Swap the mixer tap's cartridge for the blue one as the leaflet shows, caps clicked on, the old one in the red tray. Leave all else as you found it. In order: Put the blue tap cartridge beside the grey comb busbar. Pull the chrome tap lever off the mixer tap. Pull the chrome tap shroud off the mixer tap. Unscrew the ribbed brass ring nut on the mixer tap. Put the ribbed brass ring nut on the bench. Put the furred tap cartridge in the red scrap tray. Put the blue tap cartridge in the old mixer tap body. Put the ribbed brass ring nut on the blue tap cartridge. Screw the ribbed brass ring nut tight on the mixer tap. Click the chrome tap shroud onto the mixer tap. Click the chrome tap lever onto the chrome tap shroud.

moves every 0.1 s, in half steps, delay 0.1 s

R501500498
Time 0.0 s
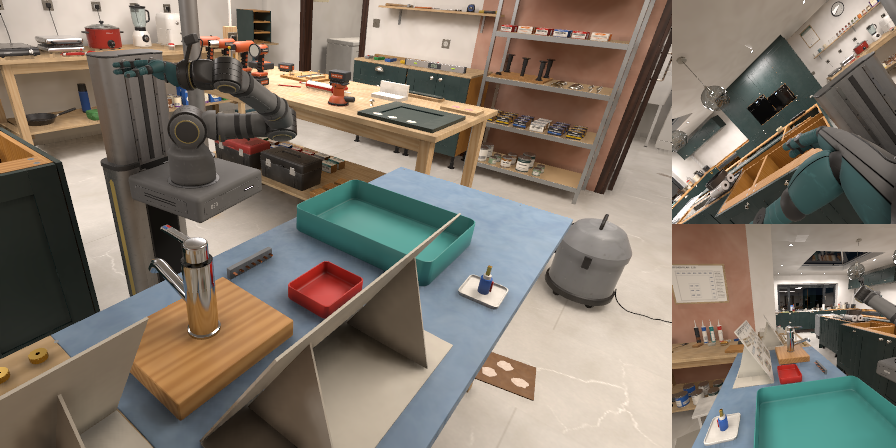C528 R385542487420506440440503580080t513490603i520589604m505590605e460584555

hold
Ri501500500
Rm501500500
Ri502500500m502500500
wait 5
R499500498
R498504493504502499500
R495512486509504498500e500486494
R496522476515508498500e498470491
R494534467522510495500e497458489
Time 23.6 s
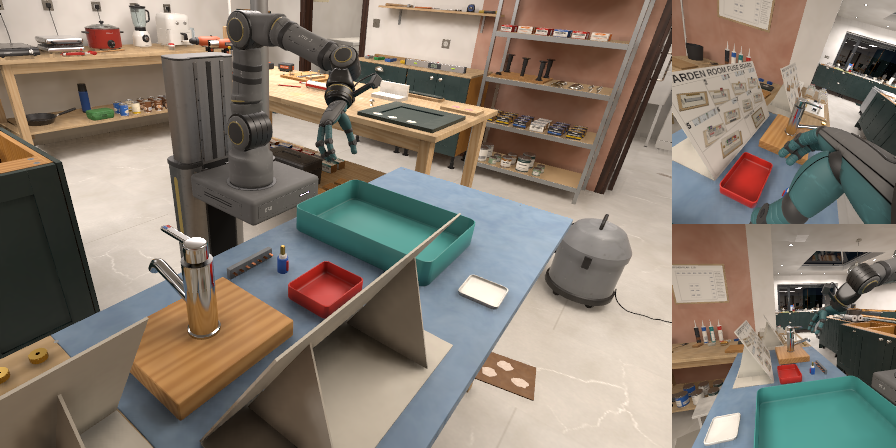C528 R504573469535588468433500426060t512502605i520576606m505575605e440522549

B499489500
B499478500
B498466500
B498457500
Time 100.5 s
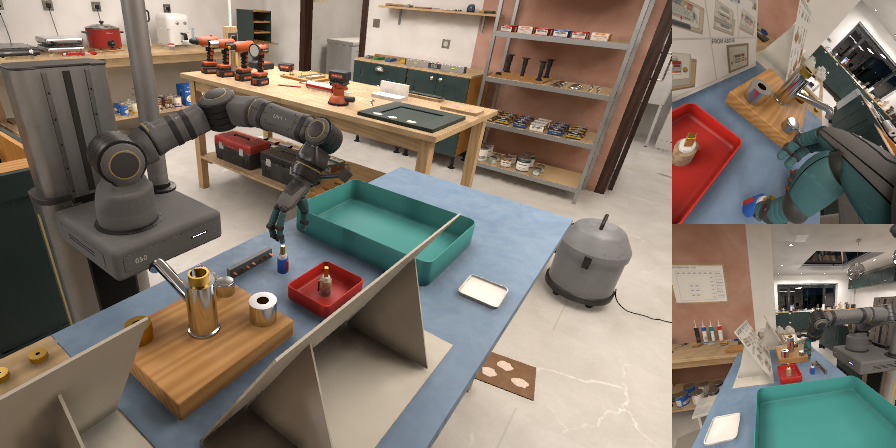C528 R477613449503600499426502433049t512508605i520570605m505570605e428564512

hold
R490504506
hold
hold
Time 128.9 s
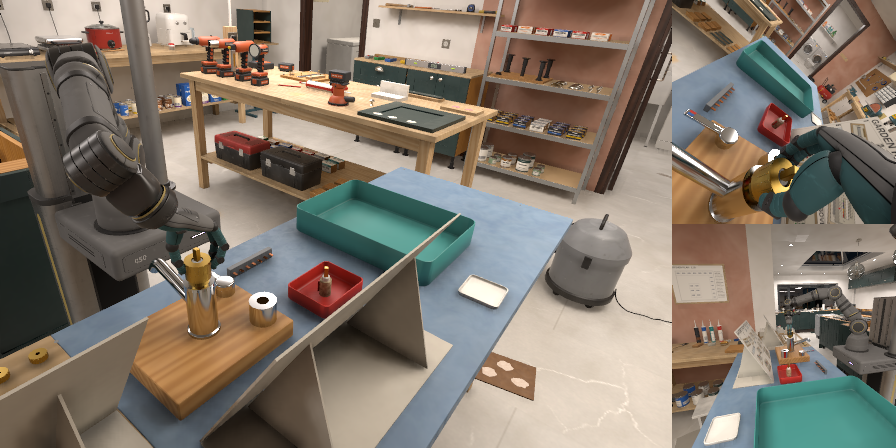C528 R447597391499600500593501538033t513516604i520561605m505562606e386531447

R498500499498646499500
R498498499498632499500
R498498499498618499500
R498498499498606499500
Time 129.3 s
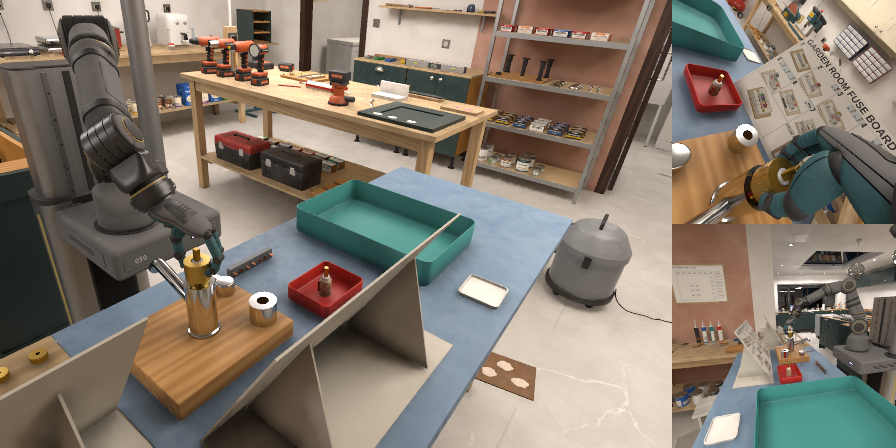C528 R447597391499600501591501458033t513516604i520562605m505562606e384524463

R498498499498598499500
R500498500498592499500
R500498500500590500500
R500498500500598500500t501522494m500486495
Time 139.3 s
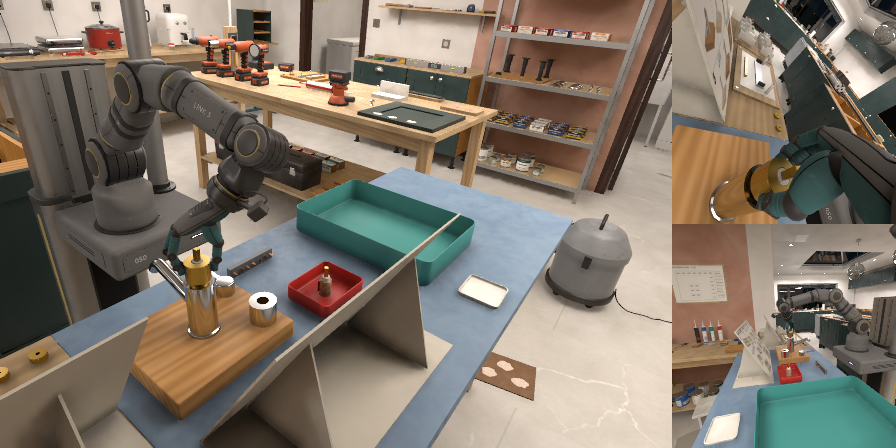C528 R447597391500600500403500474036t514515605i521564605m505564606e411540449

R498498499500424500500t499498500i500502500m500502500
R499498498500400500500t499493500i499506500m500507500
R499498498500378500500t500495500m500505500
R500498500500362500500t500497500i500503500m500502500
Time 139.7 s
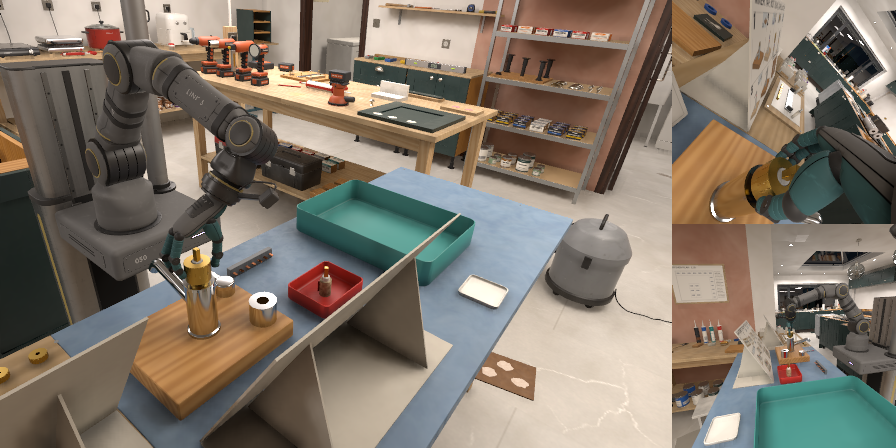C528 R447597390500600500429500429046t513510605i520569605m505569606e402531456

R499498502500356500500
R499500502500358500500t500501500i500499500m501499500
R500500500501360498500
R500500500501374498500
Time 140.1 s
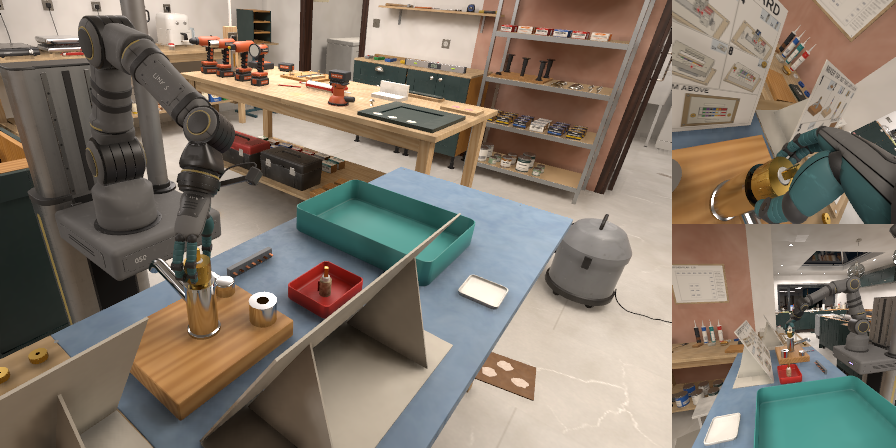C528 R447598391499600501504501400046t513510605i520569605m505569606e389524466

R499498498499390498500
R497496495499404498500
R498496493499410498500
R500498494501410498500
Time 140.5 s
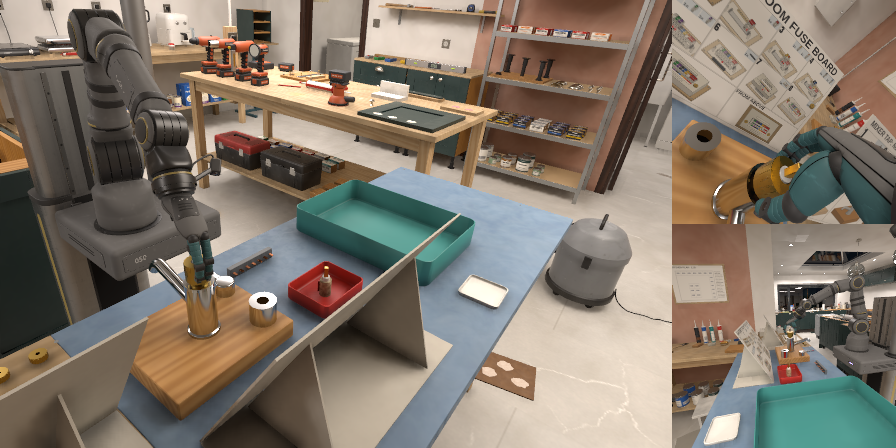C528 R447598391499600501561501420046t513510605i520569605m506569606e384523468

R501498496501406498500
R503498497501394498500
R503498497501378498500
R503498497501364498500
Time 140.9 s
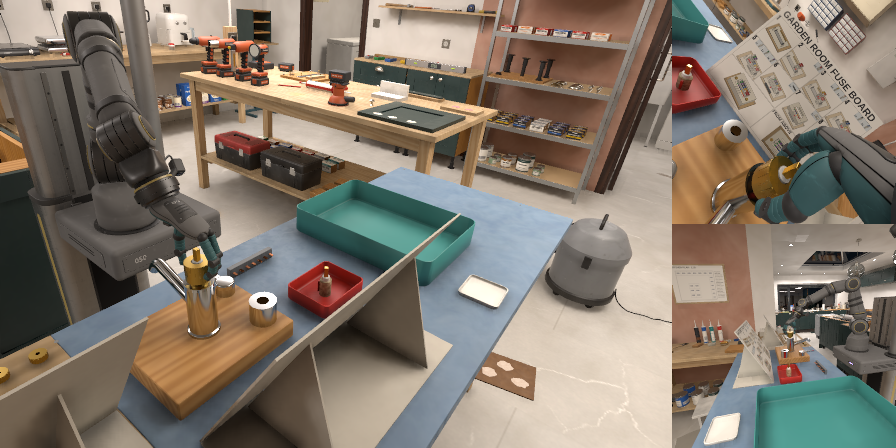C528 R447598391499600500594501467046t513510605i520569605m506569606e385525460

R502498499501356498500
R501500498501352498500
R500500500502352499500
R497502497502368501500
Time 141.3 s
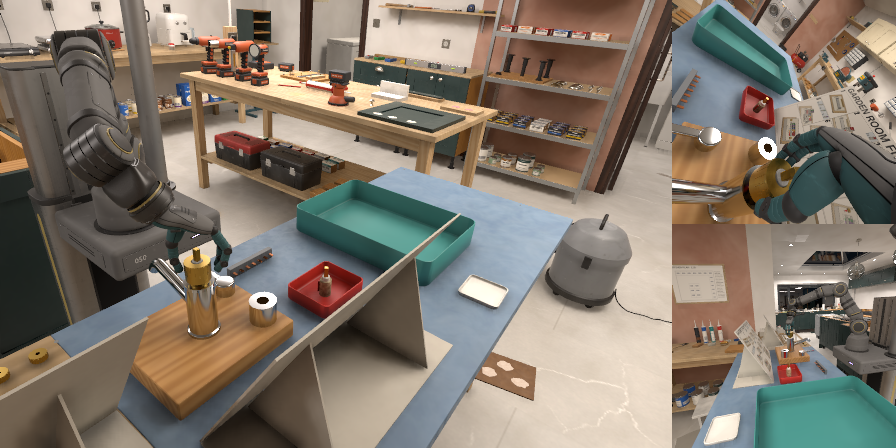C528 R447597391500600499588500548046t513510605i520569605m506569606e388533442

R496502499502396501500
R496502499501432502500
R498500499501464502500
R500500500
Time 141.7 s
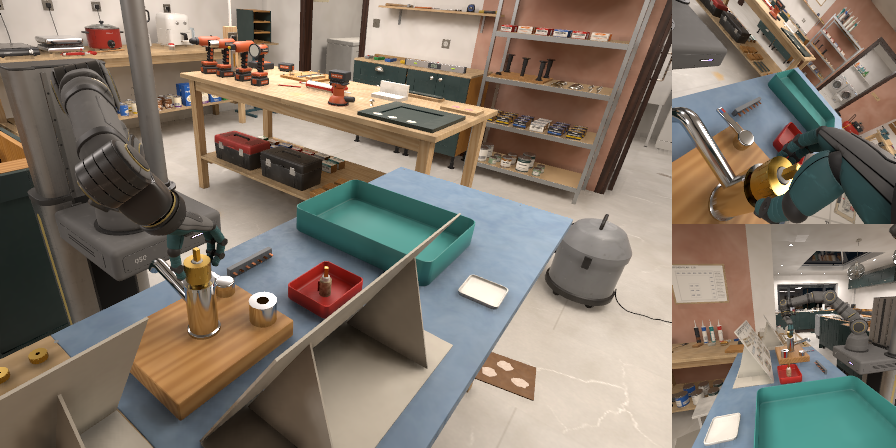C528 R447597390500600500555500583046t513510605i520569605m506569606e394543433

hold
R500500500500500500500
hold
Rt500503500i500497500m500496500
R500500500500502500500t500505500i500495500m500494500
Ri500495500
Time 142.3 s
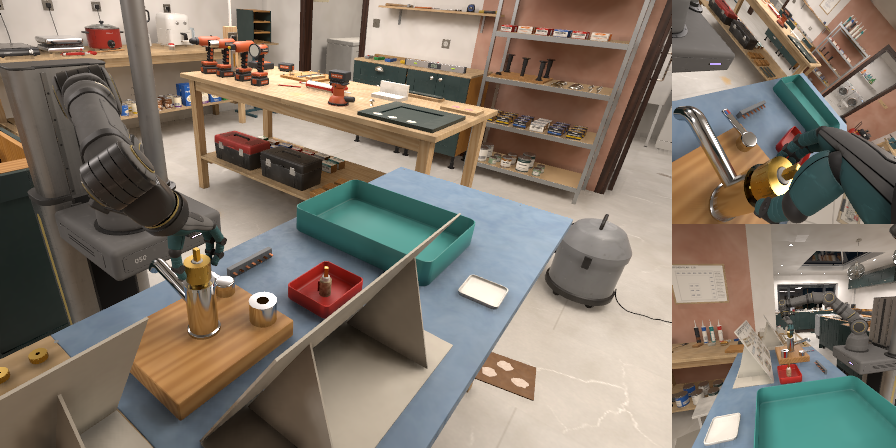C528 R447597390500600500554500584045t513510605i520568605m506568606e394543432

R500500500500504500500t500505500i500495500m500494500
R500498500500504500500t499504500i500495500m500499500
R500498500500508500500t500509498i500495499m499494498
R498500499500514500500t502526493i499488497m499487495
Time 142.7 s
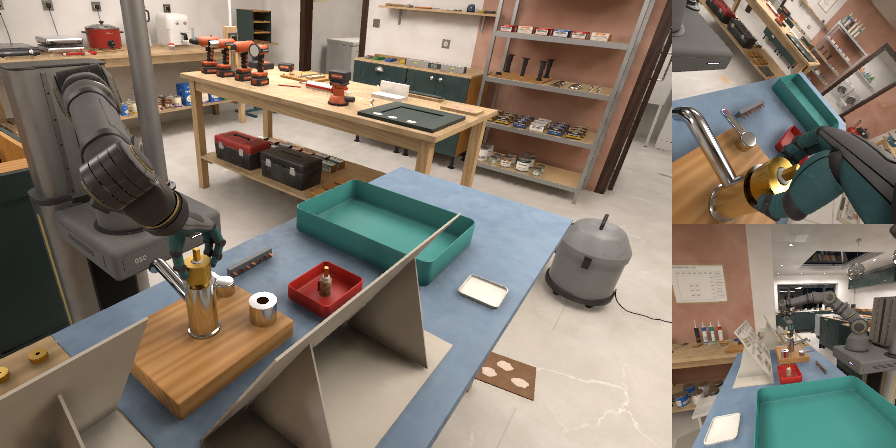C528 R447597391500600500555500583036t513514605i520563606m506563606e394543433

R498500499500538500500t504537486i498482495m499481493
R500498500500568500500
R500498500500602500500t504537485i497480494m500480492
R502498501500628500500
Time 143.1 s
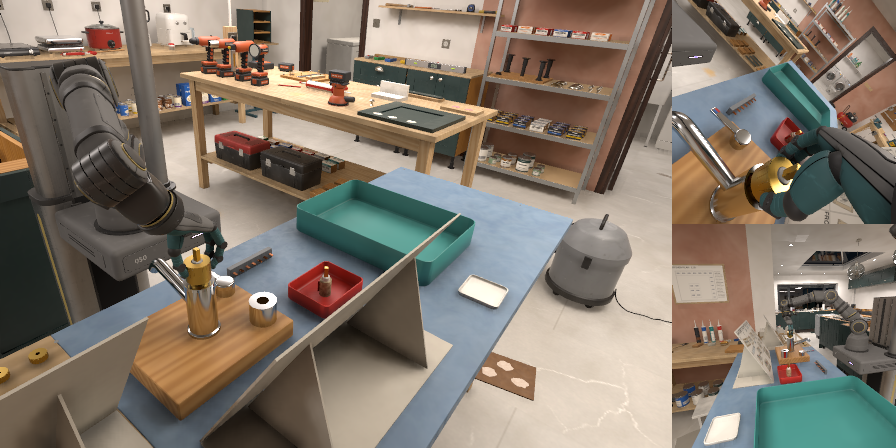C528 R447598390500600500569500572032t512517604i521562605m505562605e391539436

R500498500500644500500t504534487i497482495m499482493
R500498500500648500500t504530490i498485496m499484495
R500500500498644499500t504524493i498489497m499488496
R498500499498636499500t503516497i499492499m500491498
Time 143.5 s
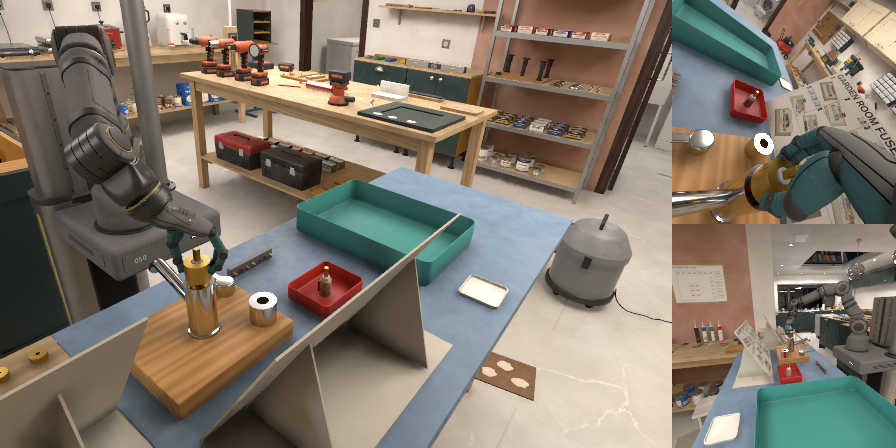C528 R447598391499600501600501492032t512516605i520561605m505562605e385526457

R498500499498622499500t503511498i499495499m500493499
R500500500498606499500t502509499m500494499
R500500500500594500500t502510498i499493499m500492498
R502500501500590500500t502516496i498490498m500489497
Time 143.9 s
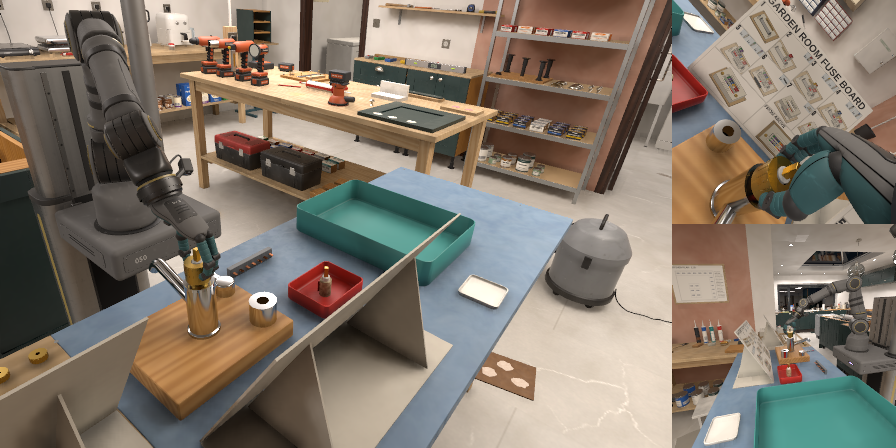C528 R447598391500600501576501435034t513516605i521563605m505563606e384523466

R502500501500592500500t503525493i498486497m500485495
R500500500498596501500t504531489i498482495m500482493
R501498498498604501500t504532488i498481495m500481493
R501498498497620503500
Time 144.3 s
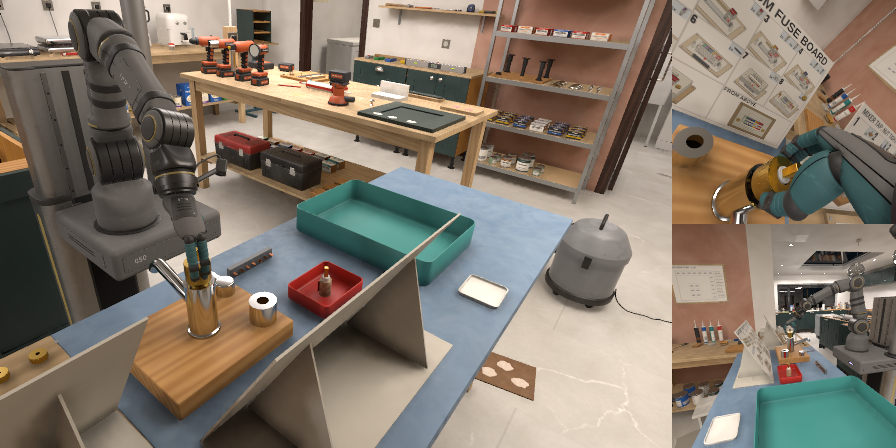C528 R447598391501600502533501405032t513517604i521562605m505563606e385523468

R501498498499636504500t504530489i497482495
R501498498499648504500t504527491i497484496m499484495
R501498498499652504500t504523493i497487497m499486496e595554428
R501498498499652502500t503519495i497489498m499489497
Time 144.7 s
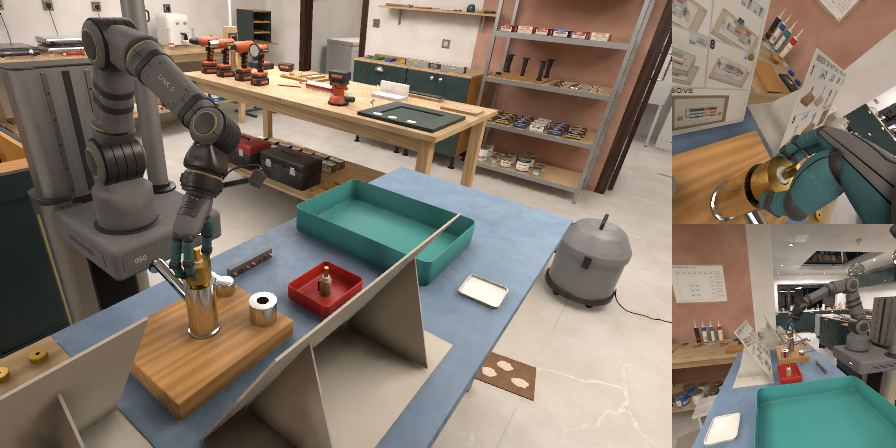C528 R447598391501600501451501413032t513517604i521562605m505562605e399529459

R500500500499642502500t502516496i498491498m500491497
R500500500499616502500t502514497i499492499m500492498
R500498500501584504500i499493499
R500498500501546502500t502517496i499492498m500491497
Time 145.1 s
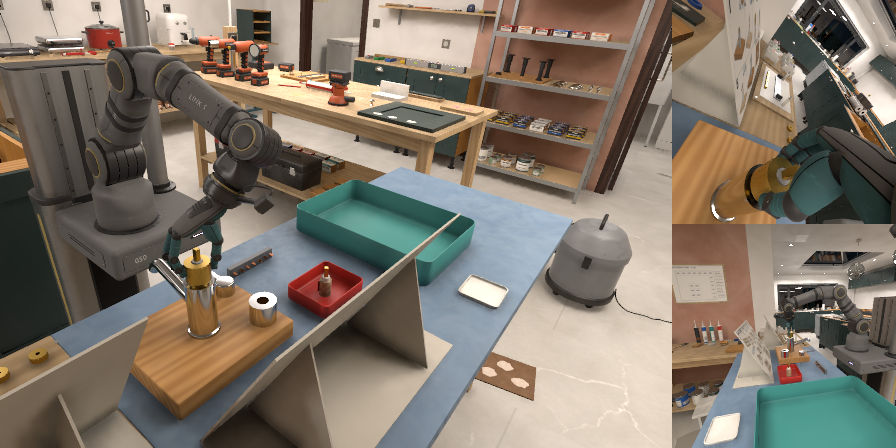C528 R447598391501600500406501466033t513516604i520562605m505562606e409537450

Rt503523494i498488497m500488496
Rt503527492i498486496m500486495
R500498500t503531490i498484496m500484494
hold
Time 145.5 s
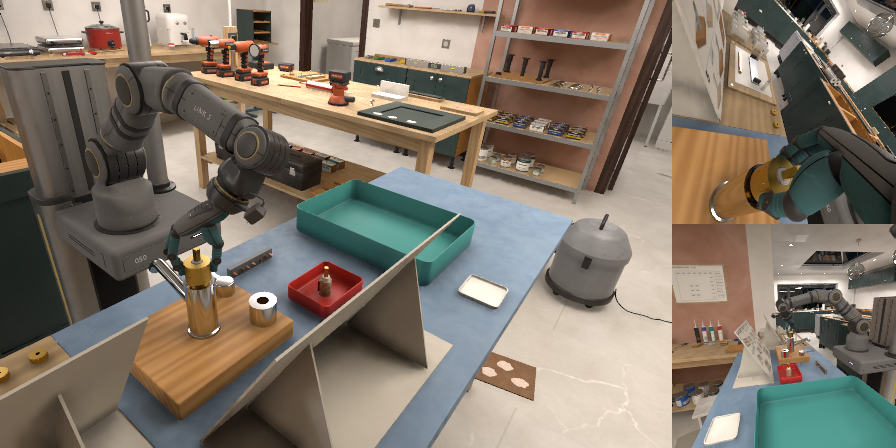C528 R447598391500600500401500485032t513516604i520561605m505561605e413541447

Rt503527492i498486497m500486495
R500498500500496500500t501512498i499494499m500494499
R500498500500490500500t500499500i499500500m500501500
R500498500500478500500t500499500i500501500
R501500498500464500500t500498500i500502500m500502500
R500500500500446500500t500498500i500502500m500502500
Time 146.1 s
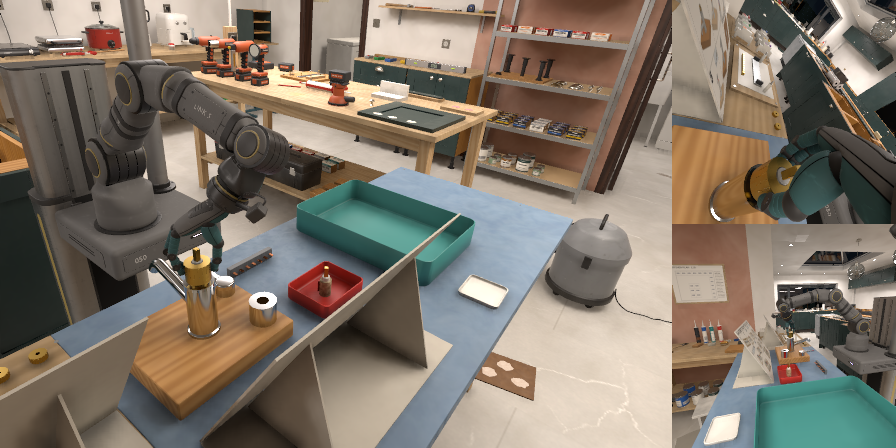C528 R447598391500600500402500478037t514514605i520563605m505563606e411540449

R500498500500430500500t499496500i500504500m500505500
R500498500500404500500t499496500i500505500
R500498500500382500500t499497500i500503500
R498498499500364500500
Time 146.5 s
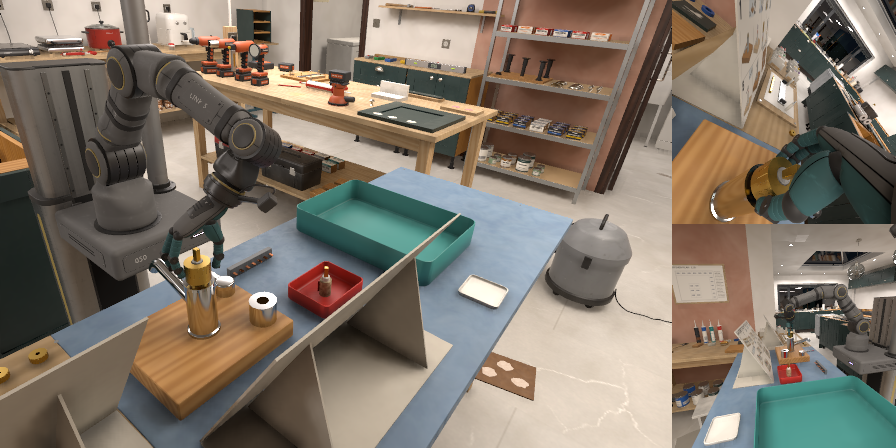C528 R447598391500600500416500446043t513511605i520567605m505567606e407534453

R498498499500358500500
R498500499500356500500
R500500500500360500500
R500500500501372498500
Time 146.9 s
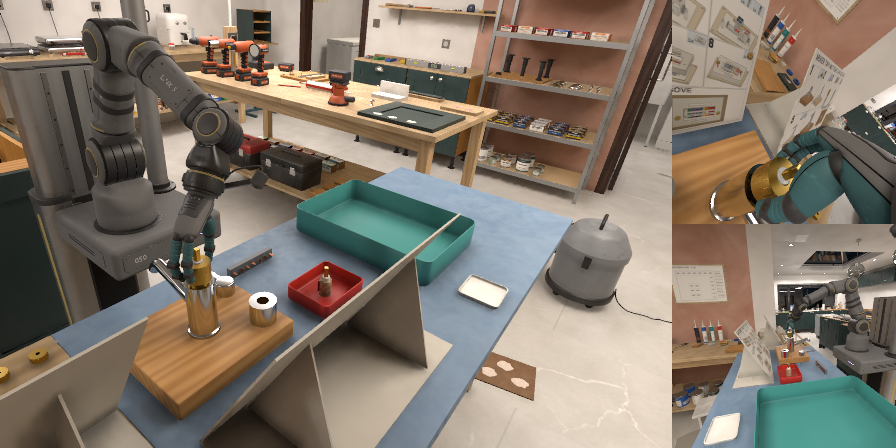C528 R447598391499600501490501400046t513510605i520568605m505569606e389524465

R499498498499390498500
R499496496499404498500
R499496496499410498500
R499498496501412498500
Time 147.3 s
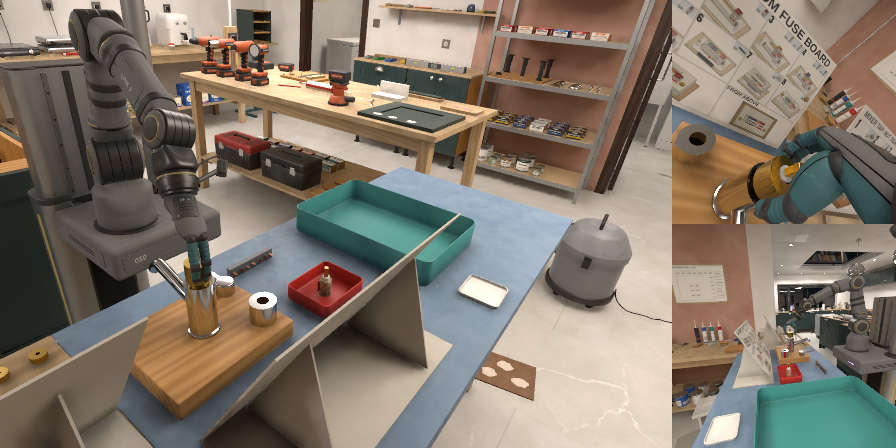C528 R447598391499600501547501412046t513510605i520568605m505569606e385523468

R501498496501410498500
R501498496501404498500
R503498497501386498500
R503498497501370498500
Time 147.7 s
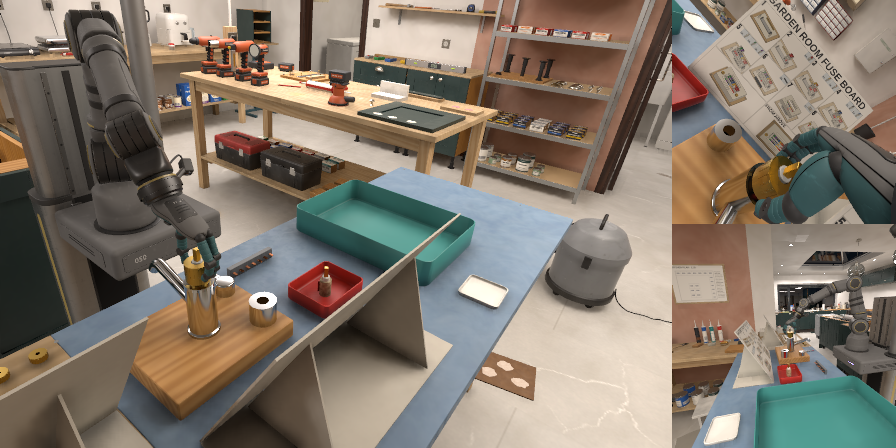C528 R447598391499600500584501446046t513510605i520568605m505569606e384524464

R503498497501358498500e512544391
R501500498501354498500
R499500498502352499500
R496502499502360501500
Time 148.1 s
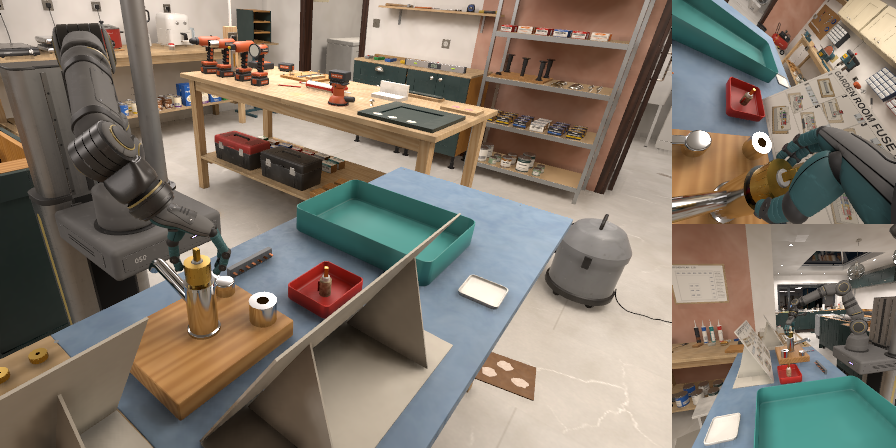C528 R447597391500600499595501530046t513510605i520568605m505569606e387532444

R496502499502384501500
R498502499502416501500
R498500499502452501500
hold
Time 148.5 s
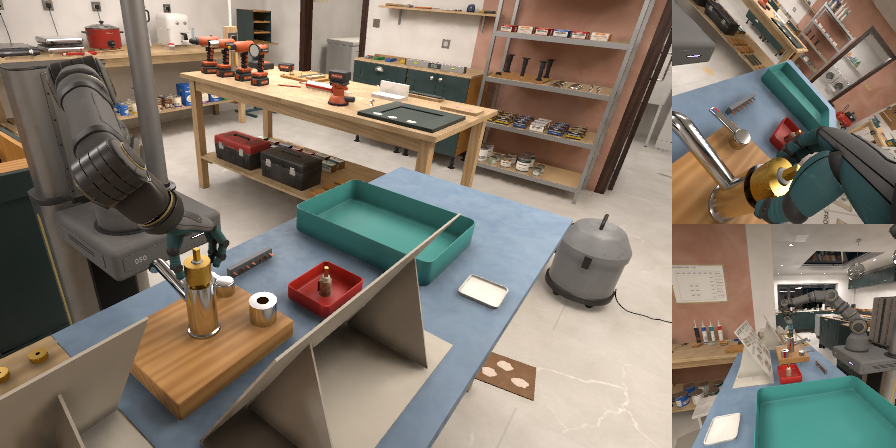C528 R447597391501600500562500579046t513510605i520568605m505569606e392541434

R498500499499494502500
hold
hold
R500500500500502500500t500502500i500499500m501498500
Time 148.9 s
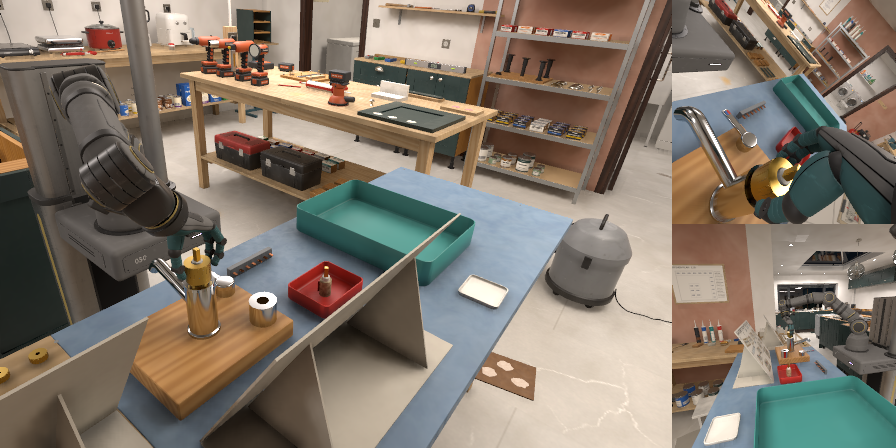C528 R447598391500600500554500584046t513510605i520568605m505569606e393543432

Rt500506500i500495500m501494500
R502500501500504500500
R502500501500504500500t500505500i500495500m500494500
R500500500500506500500t500501500i500495500m500495500
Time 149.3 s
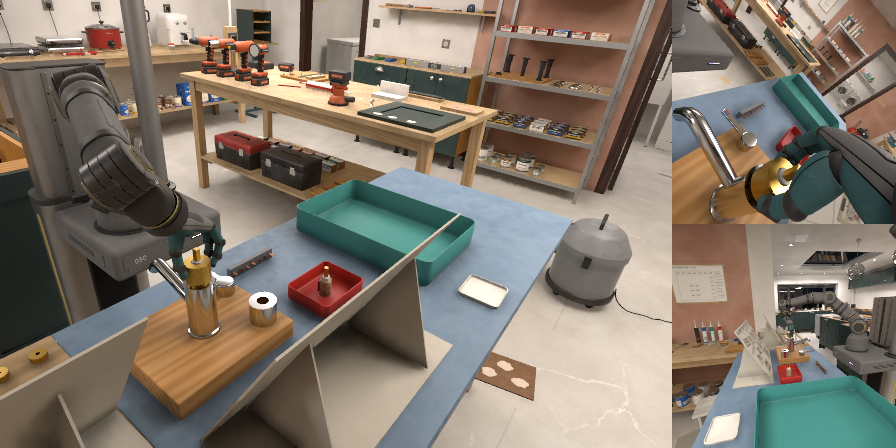C528 R447598391500600500555500584037t513514605i520564605m506564606e393543432

R500500500500512500500t501515497i499493499m499492497
R501500498500536500500t503532490i498486496m499485494
R501500498500564500500t505543481i498480493m499480490
R501498498500600500500t504541482i498481494m499480492
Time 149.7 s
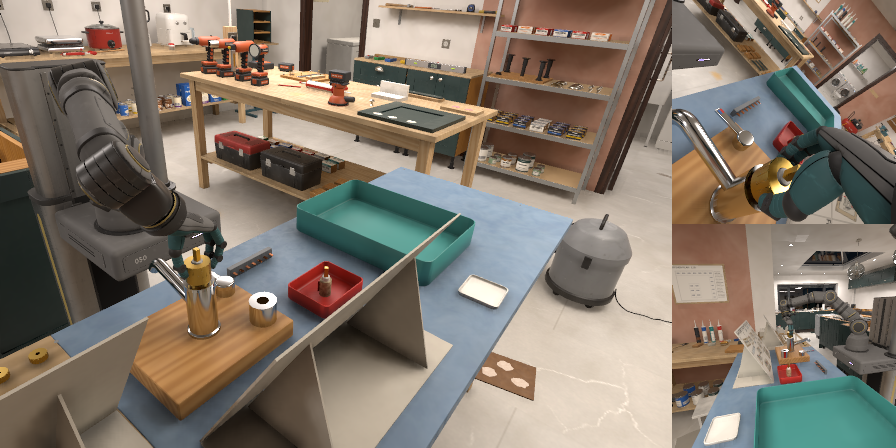C528 R447598391500600500564500577033t513516604i520561605m505562605e392542433

R502498501500626500500t504541481i498479493m499478491
R502498501500644500500t504539484i497481495m499480493
R500498500500648500500t503533488i498484496m500483494
R500500500498644499500t502527492i498488497m501487496
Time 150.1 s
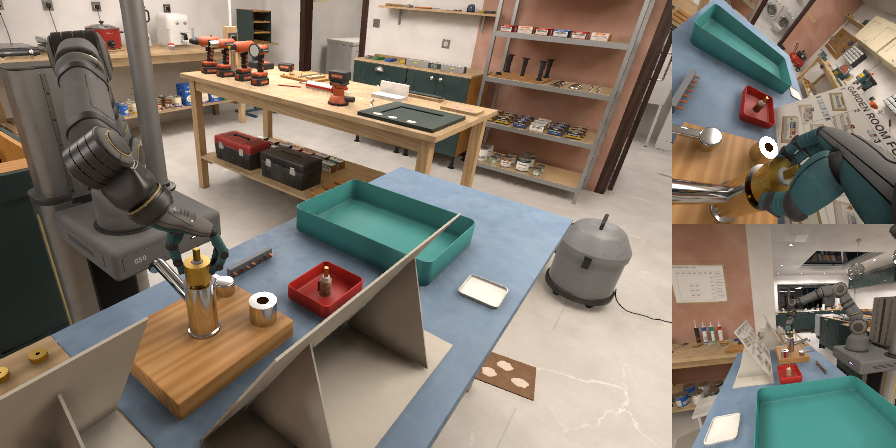C528 R447598391499600501600501505032t513516605i520561605m504561605e385528451

R500500500498638499500t501519495i499492498m501491497
R500500500498624499500t501513497i498494499m501493498
R500500500498608499500t502509499i499496500m500494499
R500500500500596500500t502508499
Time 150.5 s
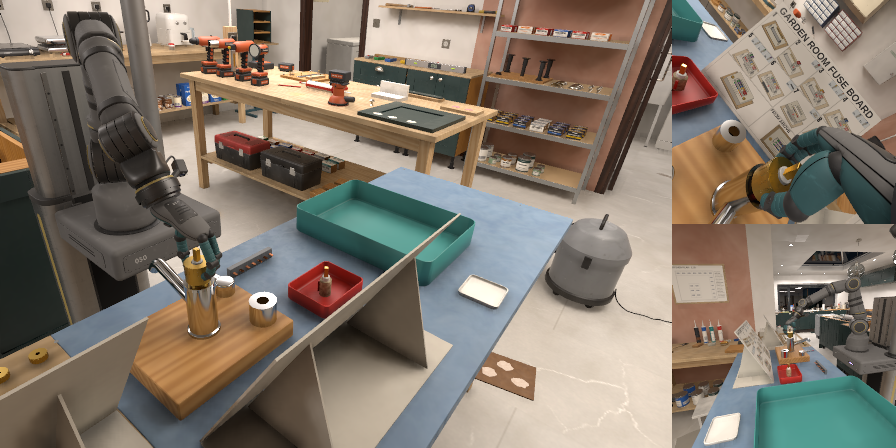C528 R447598391499600501577501436034t512516604i521562605m506563606e384524466

R502500501500590500500t503515497i498491498m500490497
R502500501500592500500t503523494i498487497m500485496
R502500501498594501500t504527492i498485496m499483494
R501500498498602501500t505530490i498483496m499481494
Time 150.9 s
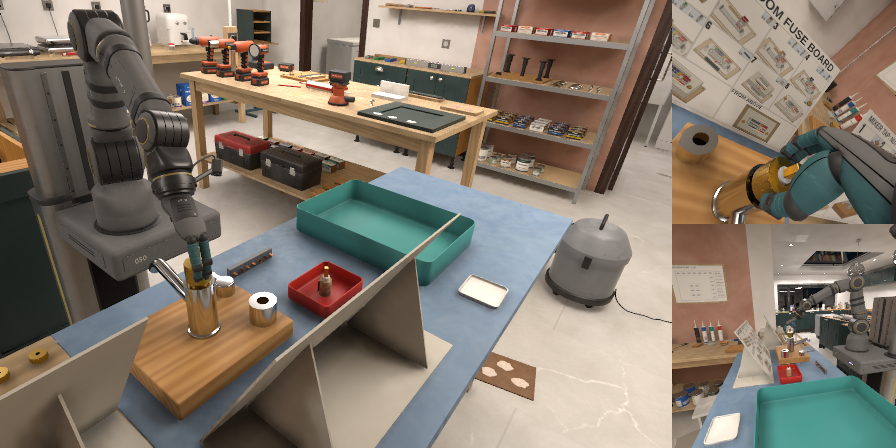C528 R447598391501600502540501408033t511517604i520562605m506563606e384523468

R501500498497618503500m499482494
R501500498499636504500t505528491i497484496
R501500498499646504500t504526492i497485496m500485495
R501500498499652502500t503523493i498487497m501487496
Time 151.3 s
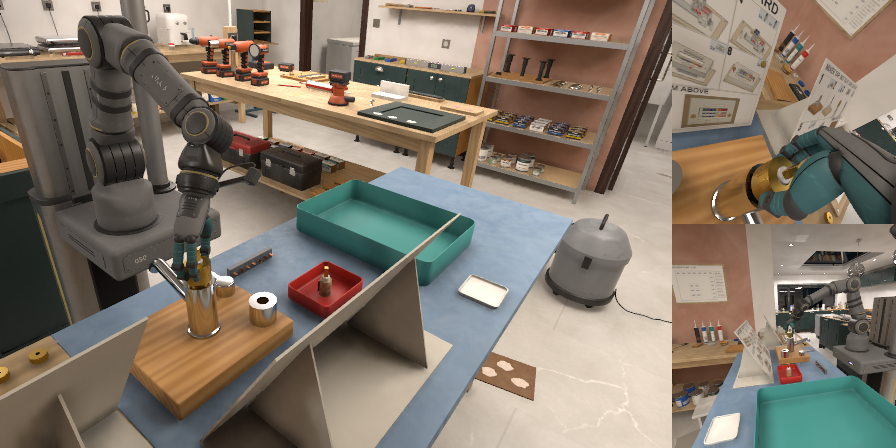C528 R447598391501600501463501407032t513517605i520562605m504562605e395527461

R500500500499652502500t502520495i498489498m501489497
R500500500499644504500t501517496i499491498m501490497
R502500501501620504500t501516496m500491497
R502500501501588504500t501515497i499492499
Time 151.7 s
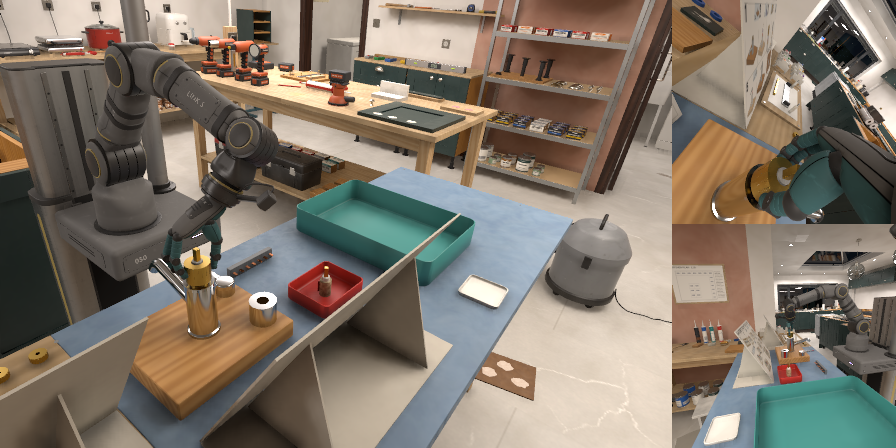C528 R447598390501600500410501457033t513516605i520562605m506562606e407534453

R502500501501550502500
Rt503520495i498489498m500488497
Rt503525493i498487497m499486496
hold
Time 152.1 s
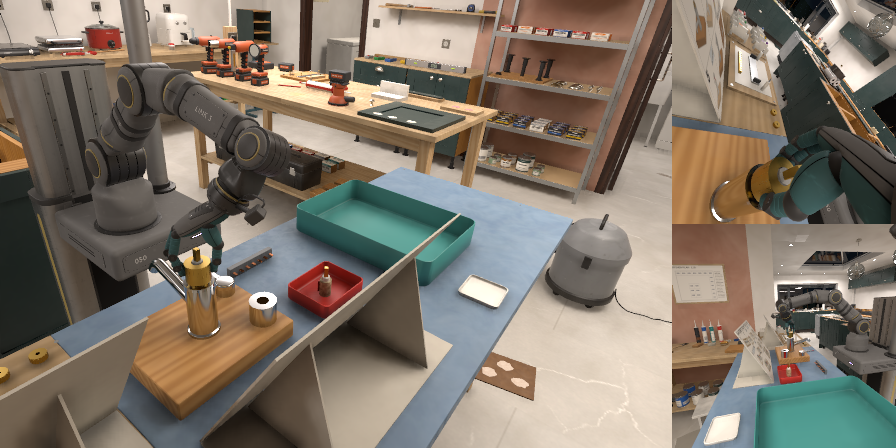C528 R447598390500600500401500486033t512516604i521562606m506562606e413542447

Rt503524493
Rt503521494i498489497m500488496
R499500502500496500500t501510499i499495499m500494499
R500500500500490500500t500499500i500501500m501500500
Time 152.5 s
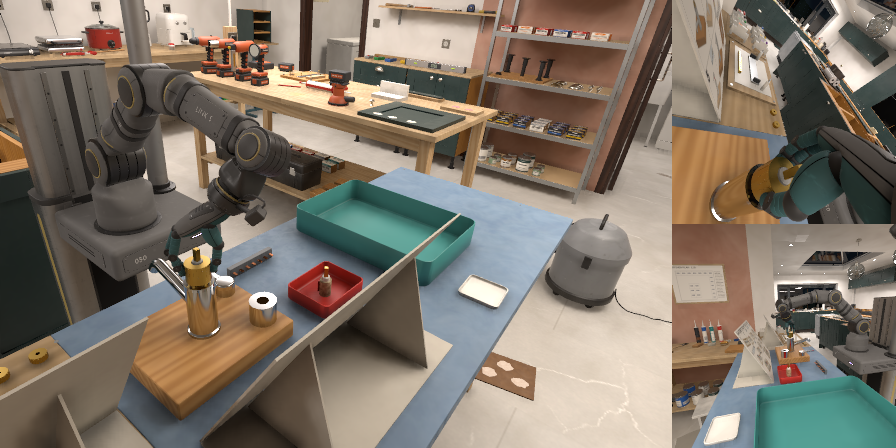C528 R447598390500600500401500486033t513516604i520562605m505562606e414542447

R500500500500478500500m500501500
R500500500500466500500t499499500i500502500m500502500
R500500500500448500500t499498500i500502500m500502500
R500498500500432500500t499496500i500503500m500503500
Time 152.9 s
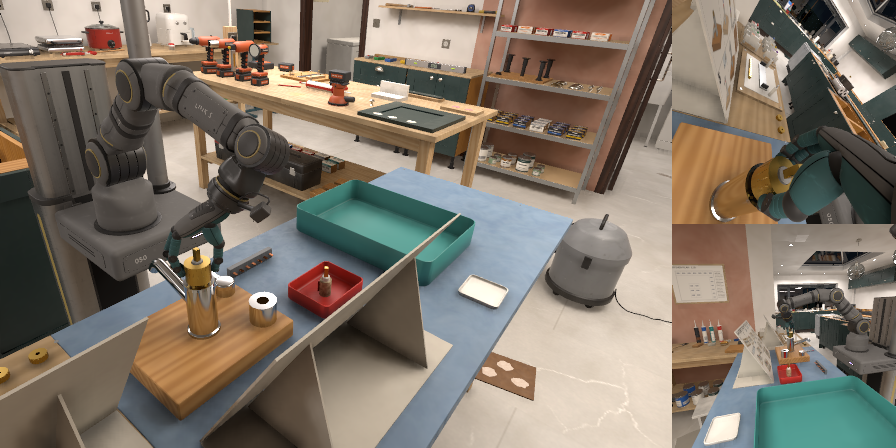C528 R447598391500600500405500469038t513514605i521565606m505565606e411539450

R499498498500408500500t500495500i500505500m500505500
R499498498500384500500t500497500m500504499
R498498499501366498500i499502500m500502499
R498498499500358500500
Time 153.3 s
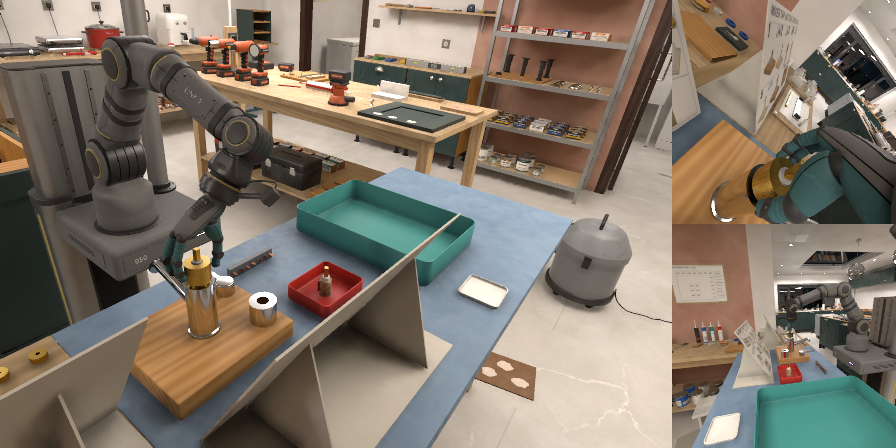C528 R447598390500600500432500427046t512510605i521569606m505569606e404532456

R499498502500356500500
R499500502500358500500
R500500500501370498500
R499498498501388498500
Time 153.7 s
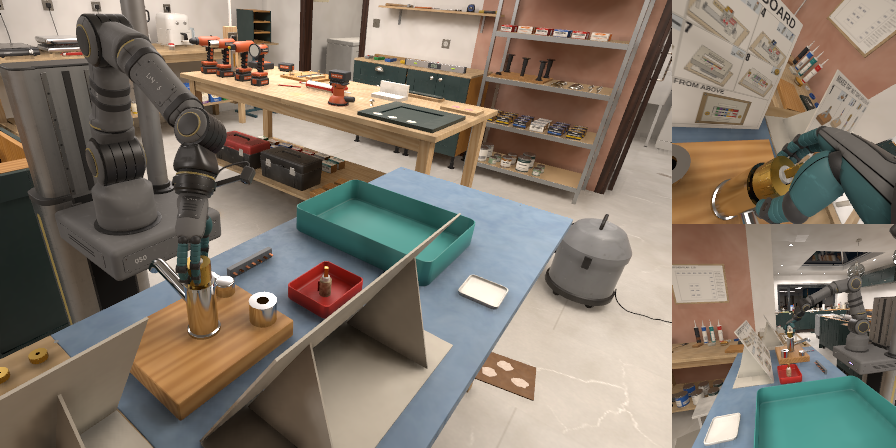C528 R447598391499600501518501402046t512510605i520569606m505569605e387524467

R499498496499402498500
R499498496499410498500
R499498496499412498500
R499496496501410498500
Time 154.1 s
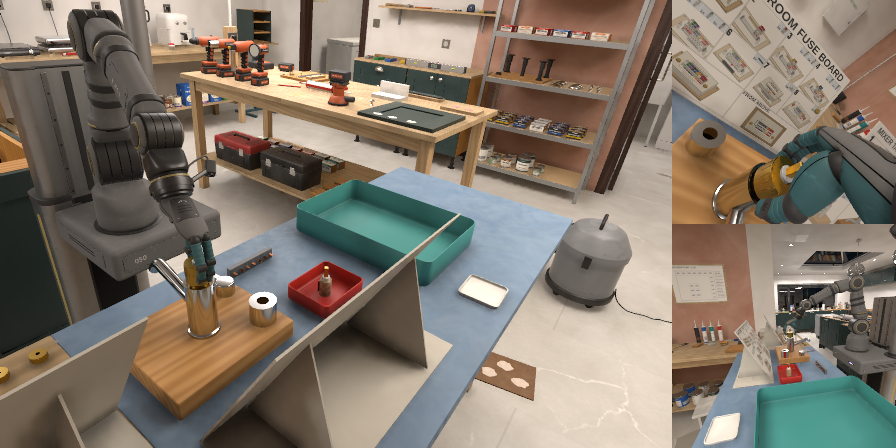C528 R447598391499600500562501421046t512510605i520569606m505569605e384523468

R501498496501404498500
R503498497501388498500
R503498497501372498500e507526411
R503498497501360498500
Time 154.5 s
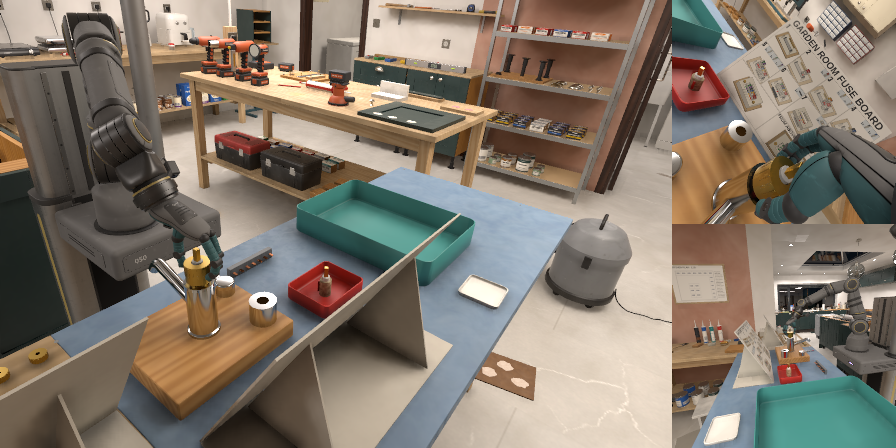C528 R447598391499600500594501467046t512510605i520569606m505569605e385524462

R501498496501354498500
R499500498502352499500
R498502499502358501500
R498502499502382501500
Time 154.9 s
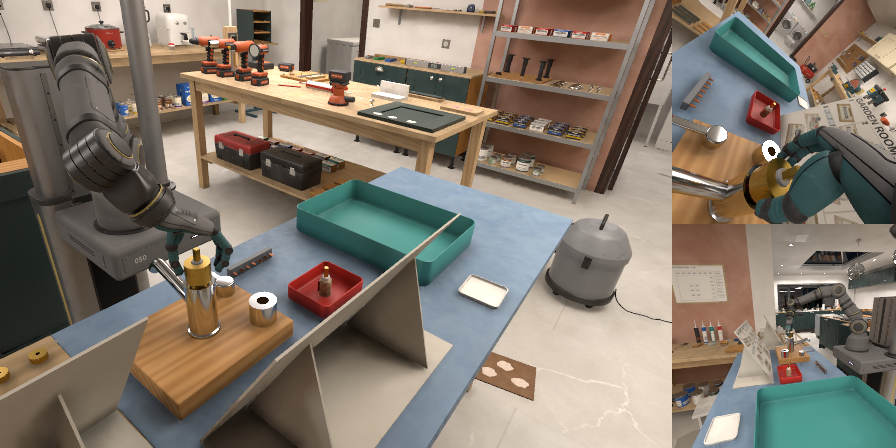C528 R447598391500600499588500548046t512510605i520569606m505569605e387532444

R498502499502412501500
R498502499501450502500
R498500499501476502500
R498500499
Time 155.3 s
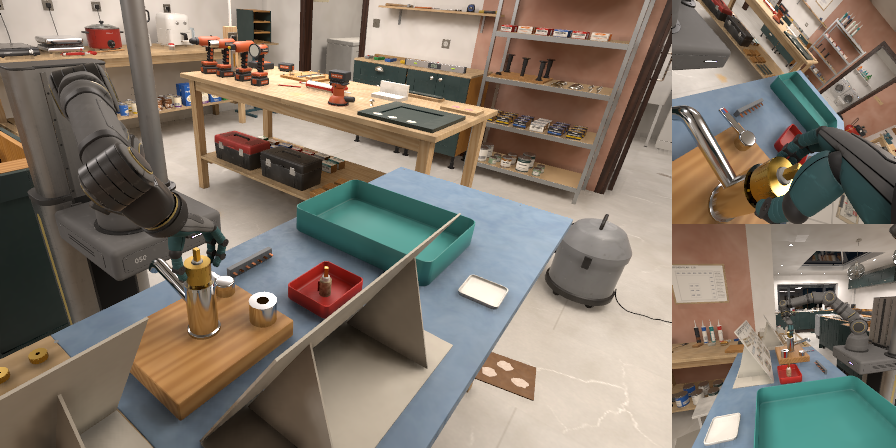C528 R447598390500600500555500584046t512510605i520569606m505569605e393543432

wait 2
Rt500501500
R500500500500502500500t500507500i500495500m500494500
Rt500512500i500489500m500488500
R500500500500504500500t500512500i500488500m500488500
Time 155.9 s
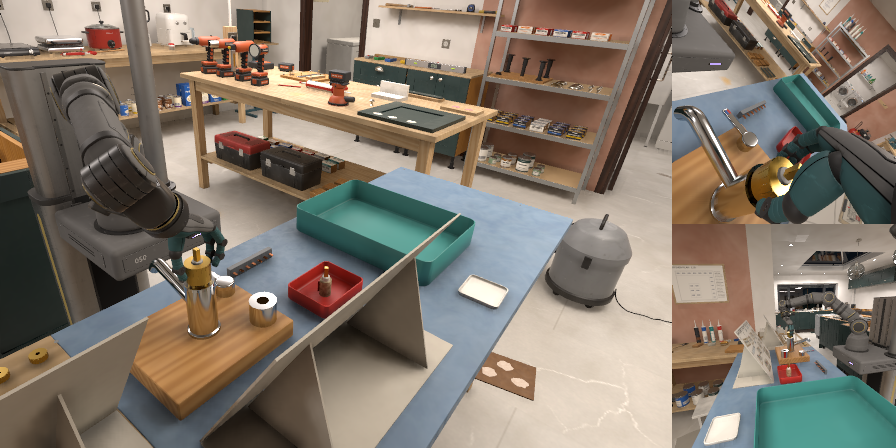C528 R447598391500600500554500584041t512513605i520567606m505566605e393543432

R500500500500504500500t501503499i500499499m500500499
R500500500500508500500t502519495i499494498m500494497
R501500498500512500500t504535487i498486496m500487494
R500498500500536500500t505541482i498481495m500482493
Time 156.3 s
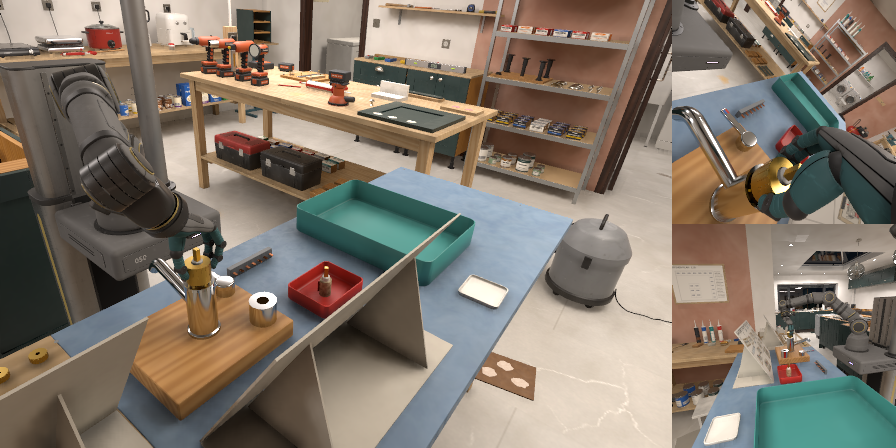C528 R447598390500600500557500582034t512516604i520563605m505563605e393543432

R502498501500564500500
R501498502498598499500t505541481i498477493m499479492
R501498502498624499500
R501498502498642499500i497478493
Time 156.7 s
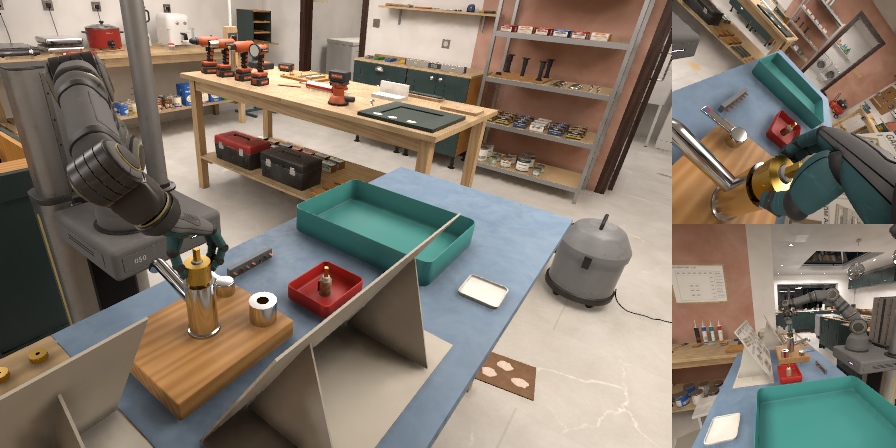C528 R447598390500600500583500555031t512517604i521562605m505562604e388534441

R502498501500648500500
R502498501501644498500
R500498500500638500500
R500500500498624499500t507542480
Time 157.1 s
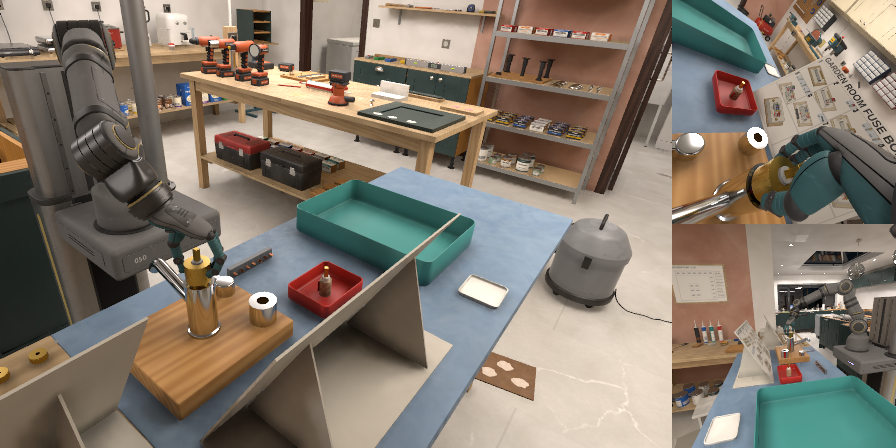C528 R447598391499600501597501476031t511517604i521561605m503561604e384525460

R500498500498608499500
R502498501499596498500
R502498501500590500500
R502498501500592500500
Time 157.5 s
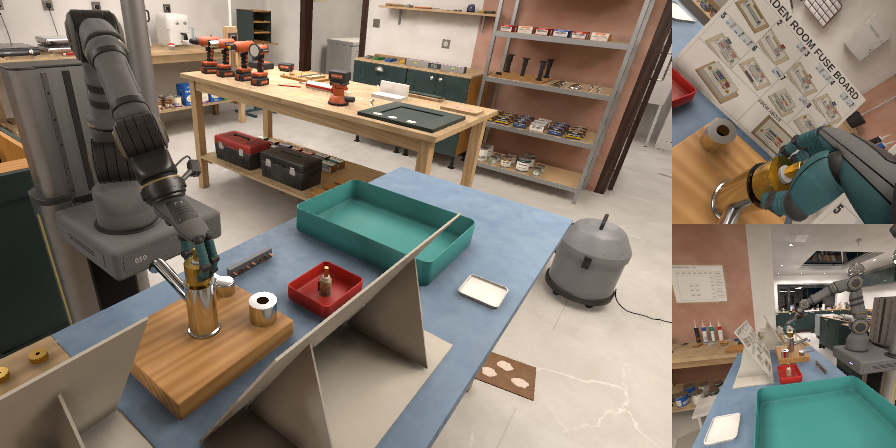C528 R447598391500600501564501423031t511518604i521562605m503562605e384523467

R502498499498594499500
R502498499496598501500
R501498498498602501500
R501498496498602501500
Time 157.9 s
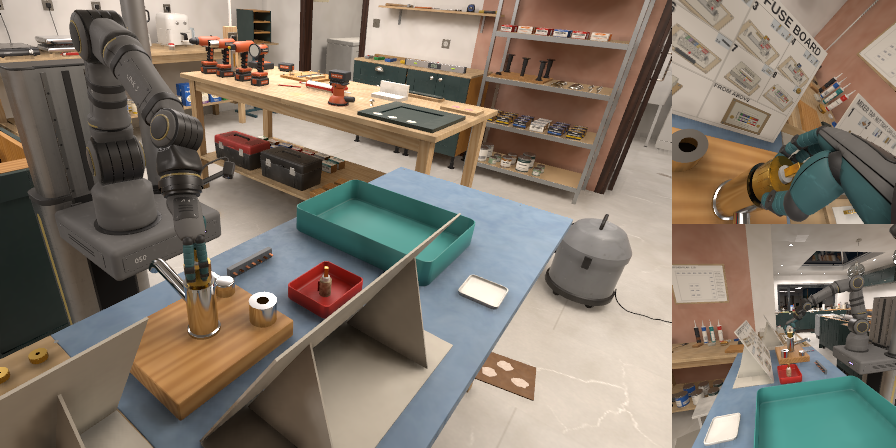C528 R447598391500600501515501401031t511518604i521562605m503562605e388524466

R501498496498596501500
R501498498498586501500
R501498498499578502500
R501498498500572500500
